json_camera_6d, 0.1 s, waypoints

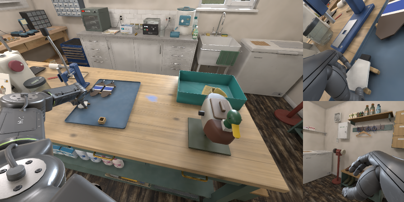R 565 212 353, 29 -4 96, 88 -39 -28, 34, tips 12 16 104, 20 62 105, 5 62 105, -8 33 55, -18 32 50. L -466 32 815, 1 74 67, 82 38 -43, 30, tips 14 -11 92, 12 -70 92, 5 -38 54, -9 -36 48, -18 -35 44. Base. Head 27 42. Camera 1473, 0 -74 -67
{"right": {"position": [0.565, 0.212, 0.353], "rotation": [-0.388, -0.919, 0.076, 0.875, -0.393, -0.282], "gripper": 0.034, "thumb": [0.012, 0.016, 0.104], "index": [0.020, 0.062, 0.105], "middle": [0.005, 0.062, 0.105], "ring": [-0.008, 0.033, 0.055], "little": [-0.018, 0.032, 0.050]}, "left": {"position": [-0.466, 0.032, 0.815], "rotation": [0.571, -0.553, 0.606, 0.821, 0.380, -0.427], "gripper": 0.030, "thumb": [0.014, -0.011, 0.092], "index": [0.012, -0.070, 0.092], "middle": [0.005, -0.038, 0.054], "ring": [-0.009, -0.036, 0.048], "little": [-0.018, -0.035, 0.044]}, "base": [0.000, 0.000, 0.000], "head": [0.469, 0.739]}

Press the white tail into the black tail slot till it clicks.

{"right": {"position": [0.565, 0.211, 0.353], "rotation": [-0.387, -0.920, 0.070, 0.878, -0.390, -0.277], "gripper": 0.034, "thumb": [0.012, 0.015, 0.104], "index": [0.020, 0.062, 0.105], "middle": [0.006, 0.062, 0.105], "ring": [-0.008, 0.033, 0.055], "little": [-0.017, 0.032, 0.049]}, "left": {"position": [-0.466, 0.015, 0.799], "rotation": [0.571, -0.554, 0.606, 0.821, 0.381, -0.426], "gripper": 0.016, "thumb": [0.014, -0.029, 0.087], "index": [0.016, -0.050, 0.085], "middle": [0.005, -0.038, 0.055], "ring": [-0.009, -0.035, 0.048], "little": [-0.018, -0.035, 0.043]}, "base": [0.000, 0.000, 0.000], "head": [0.462, 0.739]}
